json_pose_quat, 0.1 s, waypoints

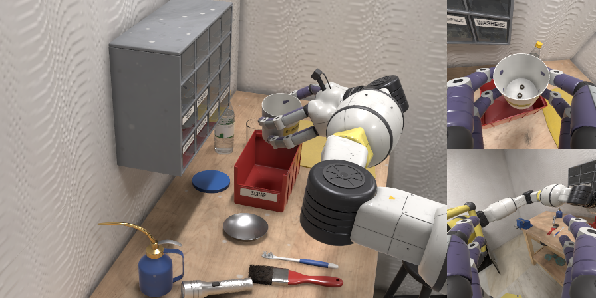R 475 12 396, -22 97 -7, 96 20 -22, 202, tips 29 -117 235, 29 116 235, -29 116 235, -29 -116 235. L 988 422 227, 82 34 -47, 46 -87 18, 91, tips 29 59 234, 29 -58 234, -29 -59 234, -29 60 234. Camera -272 1273 971, 77 -41 -49, -46 -89 2
{"right": {"position": [0.475, 0.012, 0.396], "rotation": [0.575, -0.517, -0.518, -0.366], "gripper": 0.202, "thumb": [0.029, -0.117, 0.235], "index": [0.029, 0.116, 0.235], "middle": [-0.029, 0.116, 0.235], "ring": [-0.029, -0.116, 0.235]}, "left": {"position": [0.988, 0.422, 0.227], "rotation": [0.046, -0.819, -0.252, -0.513], "gripper": 0.091, "thumb": [0.029, 0.059, 0.234], "index": [0.029, -0.058, 0.234], "middle": [-0.029, -0.059, 0.234], "ring": [-0.029, 0.060, 0.234]}}

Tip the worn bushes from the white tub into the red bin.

{"right": {"rotation": [0.575, -0.517, -0.517, -0.367]}, "left": {"position": [1.033, 0.399, 0.227], "rotation": [0.029, -0.816, -0.246, -0.522], "gripper": 0.076, "thumb": [0.029, 0.050, 0.233], "index": [0.029, -0.047, 0.233], "middle": [-0.029, -0.044, 0.232], "ring": [-0.029, 0.044, 0.232]}}
